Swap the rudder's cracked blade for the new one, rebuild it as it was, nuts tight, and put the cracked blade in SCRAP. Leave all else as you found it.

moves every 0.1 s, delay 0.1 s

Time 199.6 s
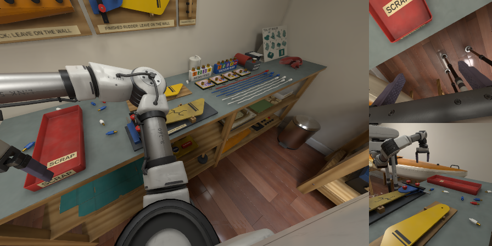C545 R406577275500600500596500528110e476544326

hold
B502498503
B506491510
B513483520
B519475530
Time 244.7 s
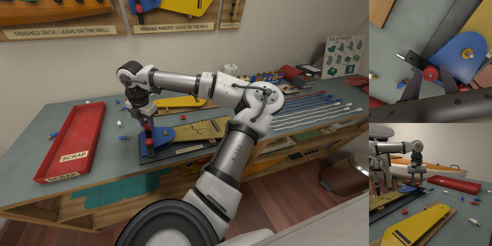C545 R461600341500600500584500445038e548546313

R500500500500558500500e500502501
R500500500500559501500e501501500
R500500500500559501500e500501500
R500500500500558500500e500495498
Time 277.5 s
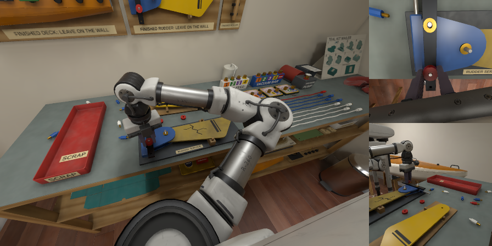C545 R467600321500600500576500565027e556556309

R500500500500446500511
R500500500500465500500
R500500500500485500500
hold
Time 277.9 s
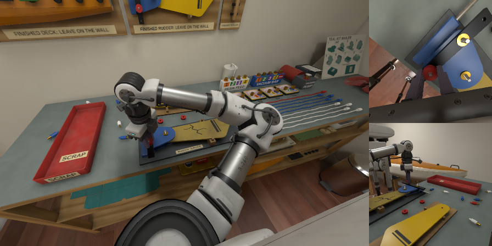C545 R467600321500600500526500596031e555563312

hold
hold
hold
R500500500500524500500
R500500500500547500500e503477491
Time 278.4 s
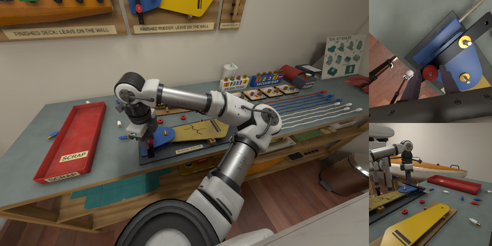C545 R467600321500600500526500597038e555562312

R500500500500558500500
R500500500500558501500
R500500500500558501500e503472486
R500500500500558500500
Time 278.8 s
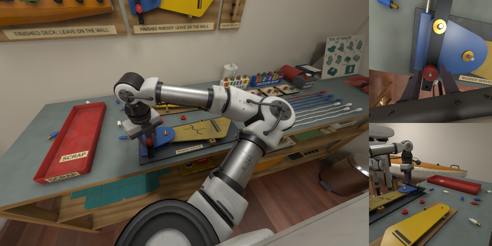C545 R467600321500600500583500556038e556554308

R500499500500559500500e500482492
R500500500500559501500e500491495
R500500500500558501500e500500499
R500500500500558500500e500504502
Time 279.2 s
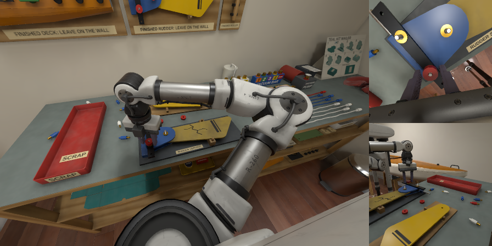C545 R467600321500600500594500465038e557545304

R499500500500559500500e500501501
R499500500500559500500e500501501
R500500500500558501500e500498498
R500500500500558501500e501500499
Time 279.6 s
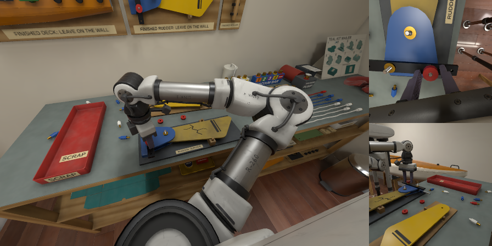C545 R467600321500600500545500411038e556546305

R500500500500559500500e500499500
R500500500500559500500e500499500
R500500500500558500500e499501501
R500500500500558500500e501500500
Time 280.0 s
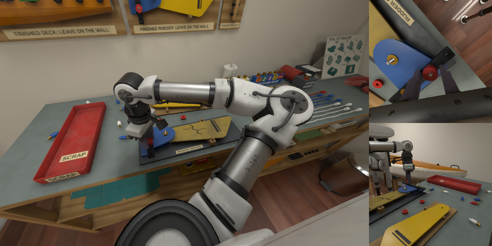C545 R467600321500600500463500407038e556545304

R500500500500558500500e499501501
R500500500500559500500e501502501
R500500500500559501500e501498498
R500500500500558501500e501500499
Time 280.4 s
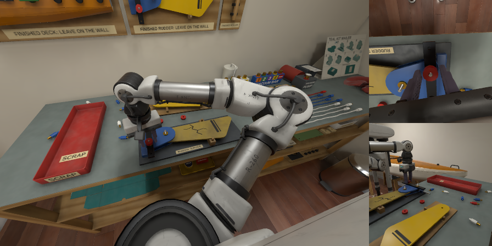C545 R467600321500600500403500475038e557545304

R500500500500558500500e500497499
R500500500499559500500e499501501
R500500500499559500500e500504502
R500500500500555500462e500501500
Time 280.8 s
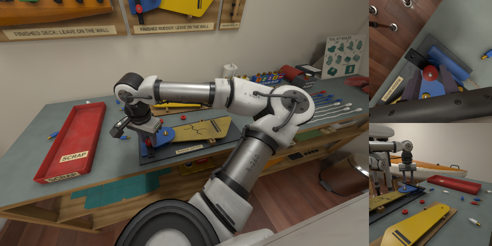C545 R467600321500600500417500556038e557546304

R500500500500535500500
R500500500500514500500
R500500500500503500500
hold
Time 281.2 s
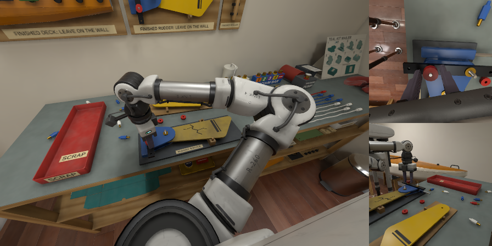C545 R467599321500600500447500585031e557544304

hold
hold
hold
R500500500500477500500
R500500500500453500500
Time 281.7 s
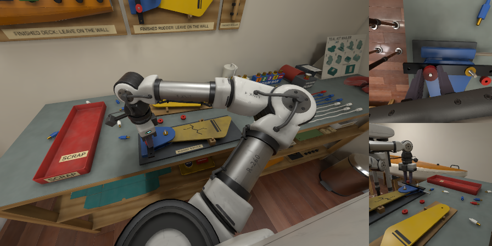C545 R467599321500600500439500579027e557546304

R500500500500442500500e499530515
R500500500500442500500
R500500500500442500500e499513506
R500500500500441500500e499502501
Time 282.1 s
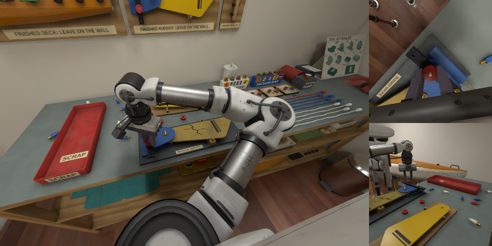C545 R467600321500600500400500507027e556556309

R500500500501441500500e500498499
R500500500501442500500e500503501
R500500500501442500500e500501500
R500500500501441500500e500498499
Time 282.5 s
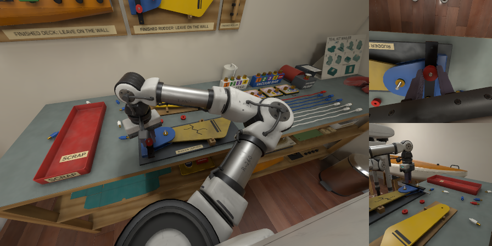C545 R467600321500600500428499430027e556556309

R500500500501441500500e500500500
R500500500501441500500e499497499
R500500500501441500500e500503501
R500500500501442500500e500498499
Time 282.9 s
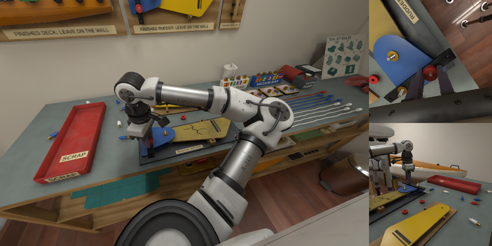C545 R467600321500600499494499400027e556556309

R500500500501442500500e500501500
R500500500501442500500e500498499
R500500500501441500500e501499499
R500500500501441501500e500500499
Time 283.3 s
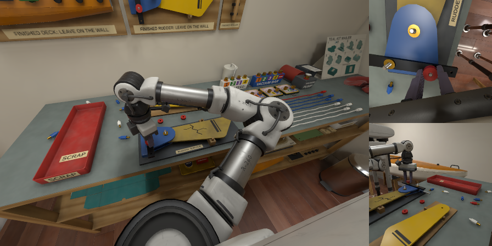C545 R467599321500600500578500437027e556556309

R500500500500441501500e501503500
R500500500500441501500e501503500
R500500500500442501500e501499498
R500500500500442501500e501501499
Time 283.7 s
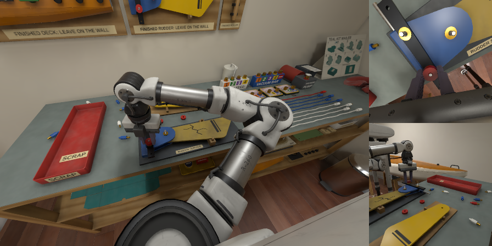C545 R467599321500600500599500516027e556556309

R500500500500441500500e501499499
R500500500500441500500e501506502
R500500500500442500500
R500500500500445500511
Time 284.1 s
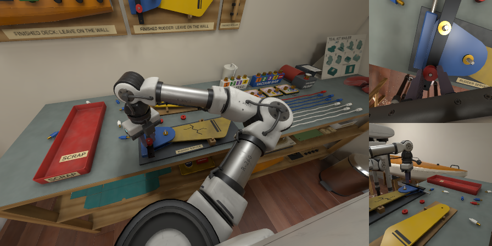C545 R467599321500600500562500578027e556556309

R500500500500464500500
R500500500500485500500
hold
hold
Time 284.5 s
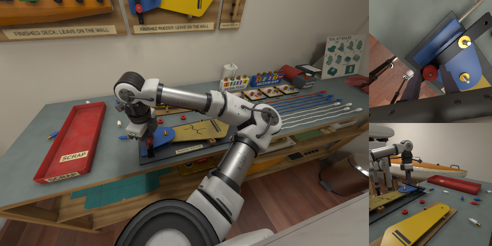C545 R467599321500600500523500597038e555563312

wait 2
R500500500500524500500
R500500500500547500500e505476490
R500500500500558500500
R500500500500558500500
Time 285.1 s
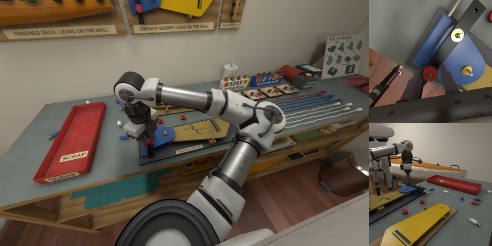C545 R467599321500600500562500579038e556556309

R500500500500558501500
R500500500500558501500e502471485
R500500500500558501500e500483491
R500500500500559500500e500490495
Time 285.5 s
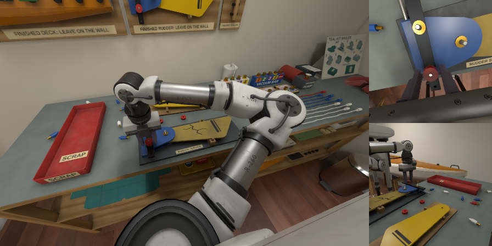C545 R467600321500600500599500517038e556547305

R500500500500559500500e500500500
R500499500500559500500e501504502
R500500500500558501500e501501500
R500500500500558501500e501502500
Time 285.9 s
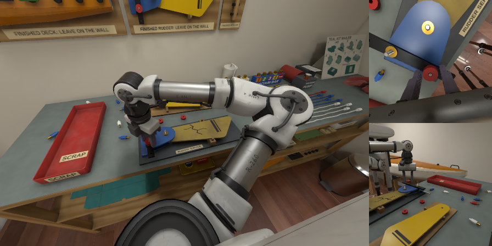C545 R467599321500600500578500437038e556546305

R500500500500558500500e500498499
R500500500500558500500e499500500
R500500500500559500500e501498499
R500500500500559501500e500499499
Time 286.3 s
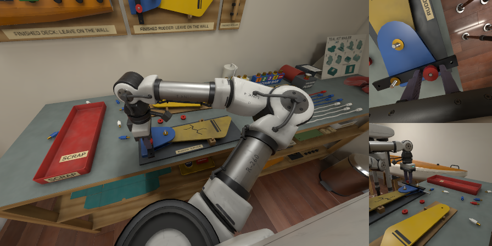C545 R467599321500600500505500400038e556545304

R500500500500558500500e500503502
R500500500500558500500e500502501
R500500500500559500500e500500500
R500500500500559500500e500500500
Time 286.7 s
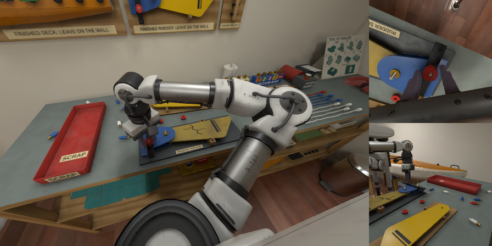C545 R467599321500600500429500430038e556546304

R500500500500558500500e500497499
R500500500500558501500e500501500
R500500500500559501500e500503501
R500500500500559500500e500500500
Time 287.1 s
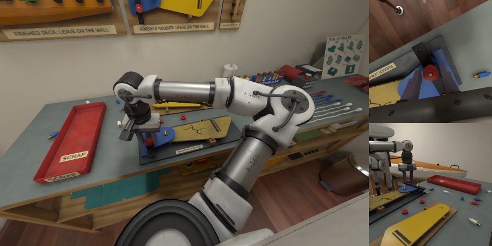C545 R467599321500600500401499517038e557546304

R500500500499558500500e499500501
R500500500499555500462e500497499
R500500500500536500500
R500500500500515500500
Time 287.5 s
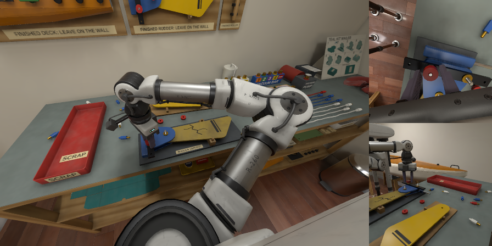C545 R467600321500600500443500582038e556544304

hold
hold
hold
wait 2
R500500500500476500500
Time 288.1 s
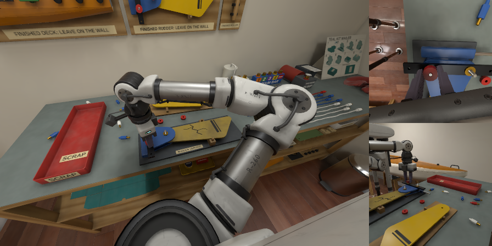C545 R467600321500600500448500586027e556544303

R500500500500453500500e499526513
R500500500500442500500
R500500500500442500500
R500500500500442500500e499511505
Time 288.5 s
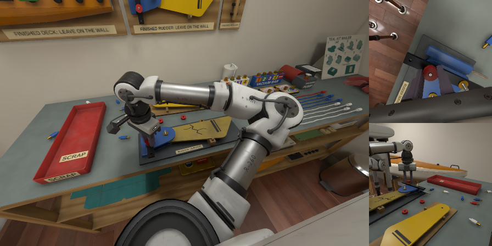C545 R467599321500600500412500547027e556552307

R500500500500442500500e500502501
R500500500501441500500e500498499
R500500500501441500500e500503501
R500500500500442500500e500502501
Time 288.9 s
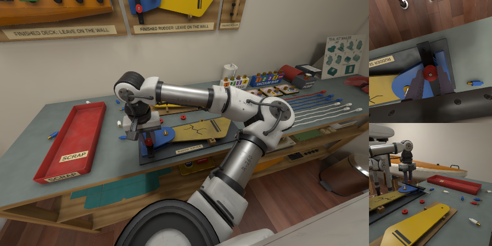C545 R467599321500600500406500466027e556555309

R500500500500442500500e502499499
R500500500501441500500e500500500
R500500500501441500500e501497498
R500500500500441500500e500503501
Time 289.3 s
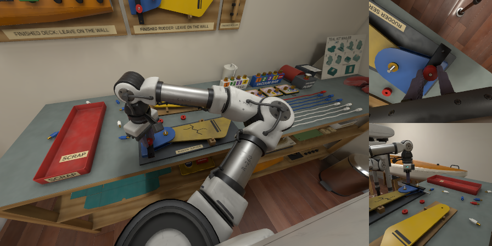C545 R467599321500600500463500407027e556556309

R500500500501441500500e501500499
R500500500501441500500e501503501
R500500500500442500500e501498499
R500500500500442500500e501498499
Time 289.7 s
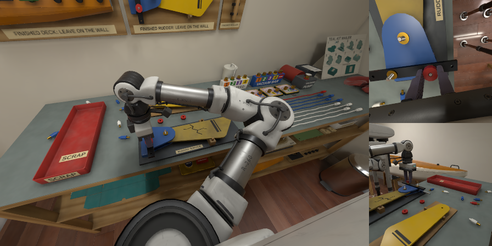C545 R467599321500600500555500416027e556556309

R500500500500442500500e501501500
R500500500500441500500e502497498
R500500500500441500500e502502500
R500500500500441500500e501501500
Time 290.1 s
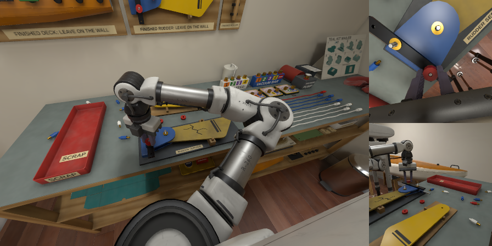C545 R467599321500600500599500485027e556555309

R500500500500442500500e500505502
R500500500500442500500e501498499
R500500500500441500500e500505502
R500500500500441500500
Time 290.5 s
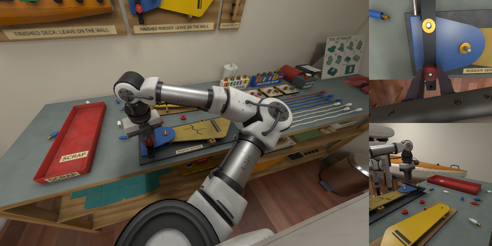C545 R467599321500600500583500555027e556556309

R500500500500445500511
R500500500500464500500
R500500500500485500500
hold
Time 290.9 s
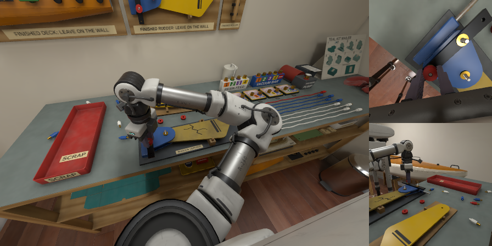C545 R467599321500600500526500597027e555563312

hold
hold
hold
hold
R500500500500524500500e503486494
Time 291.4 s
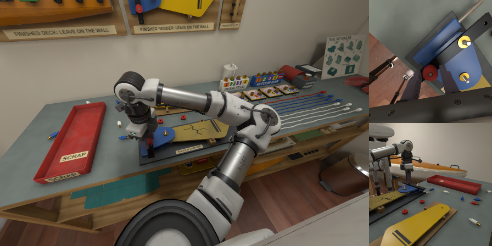C545 R467599321500600500523500597038e555564313

R500500500500548500500
R500500500500558500500
R500500500500559501500
R500500500500559501500e503471486
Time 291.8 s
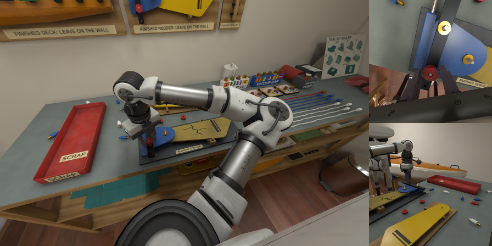C545 R467599321500600500577500564038e556556309

R500500500500559500500
R500500500500559500500e500483492
R500500500500559501500e502496496
R500500500500559501500e501501499
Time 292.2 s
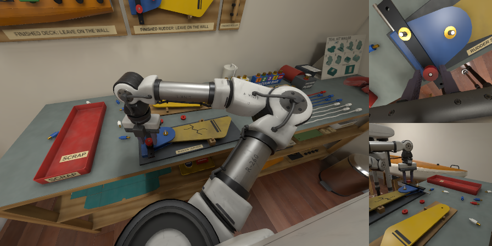C545 R467599321500600500599500484038e556546305

R500500500499559500500e500501501
R500500500499559500500e500497499
R500500500500560500500e500500500
R500500500500560500500e500503501
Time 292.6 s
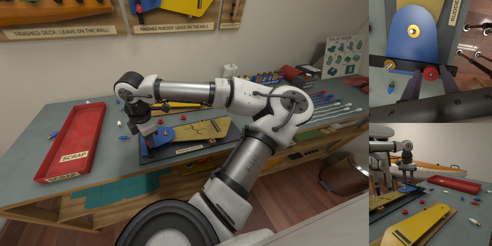C545 R467599321500600500552500415038e556545304

R500500500500559500500e500501500
R500500500500559500500e499501501
R500500500500559500500e500496498
R500500500500559500500e500499500
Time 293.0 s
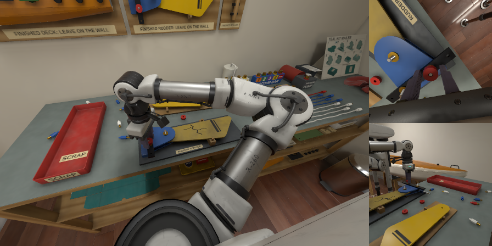C545 R467599321500600500460500408038e556545304

R500500500500559500500e499503502
R500500500500559500500e500500500
R500500500500559500500e500500500
R500500500500560500500e500497498
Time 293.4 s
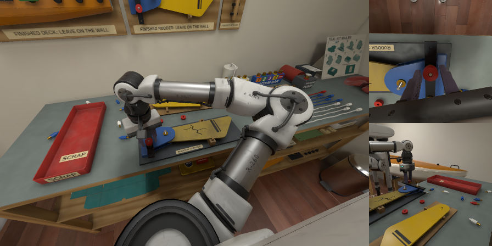C545 R467599321500600500408500460038e556545304

R500500500500556500462e500500500
R500500500500536500500e500502501
R500500500500515500500
R500500500
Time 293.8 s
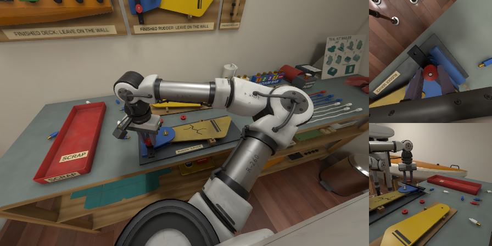C545 R467599321500600500403500524027e556545304

hold
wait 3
R500500500500476500500
R500500500500452500500
R500500500500441500500
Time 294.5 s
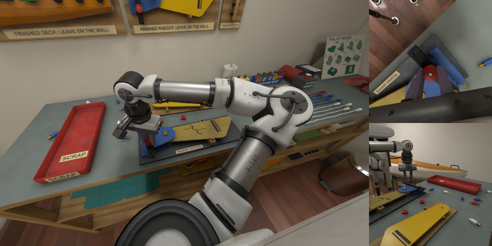C545 R467599321500600500401500512027e557547305

R500500500500441500500e499519509
R500500500500441500500e499513506
R500500500500441500500e500504502
R500500500500441500500e500503501
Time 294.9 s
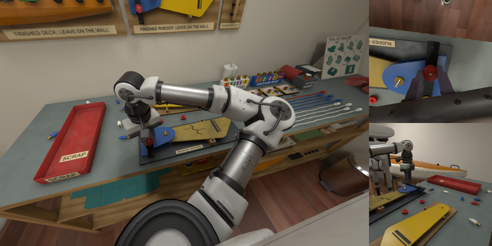C545 R467599321500600500425500433027e556556309

R500500500501441500500e501497498
R500500500500441500500e500500500
R500500500500441500500e501498499
R500500500501440500500e501499499
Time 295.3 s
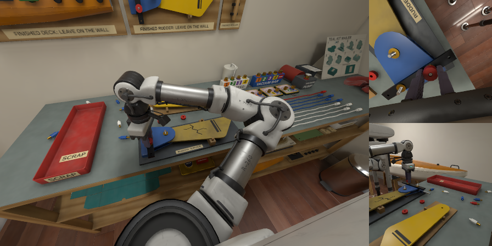C545 R467599321500600499501499400027e556555309

R500500500501440500500e501501500
R500500500500441500500e501498499
R500500500500441500500e501501500
R500500500500441500500e501499499
